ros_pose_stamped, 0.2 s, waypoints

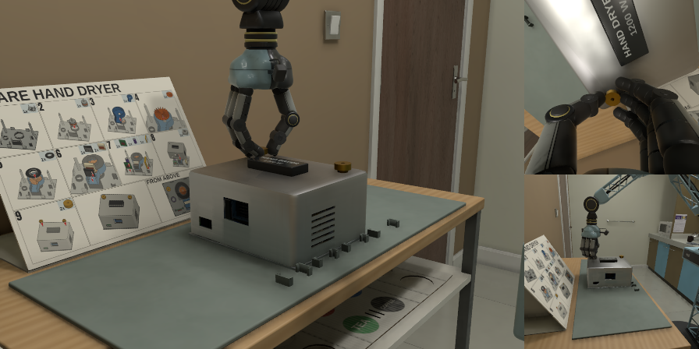R 778 -46 149, 0 0 -100, 41 91 1, 22, tips 0 -22 176, 30 14 176, 0 24 178, -30 15 176. Camera 13 625 339, 73 -64 -24, -66 -75 -1
pose: {position: {x: 0.7782, y: -0.0461, z: 0.1492}, orientation: {x: 0.208, y: 0.978, z: 0.003, w: 0.001}}
gripper: {position: 0.0225}
thumb: {thumb_x: 0.0000, thumb_y: -0.0221, thumb_z: 0.1756}
index: {index_x: 0.0303, index_y: 0.0140, index_z: 0.1757}
middle: {middle_x: 0.0000, middle_y: 0.0237, middle_z: 0.1783}
ring: {ring_x: -0.0303, ring_y: 0.0146, ring_z: 0.1757}

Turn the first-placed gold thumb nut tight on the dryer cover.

pose: {position: {x: 0.7789, y: -0.0439, z: 0.1501}, orientation: {x: 0.402, y: 0.915, z: 0.002, w: 0.001}}
gripper: {position: 0.0082}
thumb: {thumb_x: 0.0000, thumb_y: -0.0187, thumb_z: 0.1744}
index: {index_x: 0.0303, index_y: 0.0169, index_z: 0.1769}
middle: {middle_x: 0.0000, middle_y: 0.0173, middle_z: 0.1768}
ring: {ring_x: -0.0303, ring_y: 0.0175, ring_z: 0.1768}
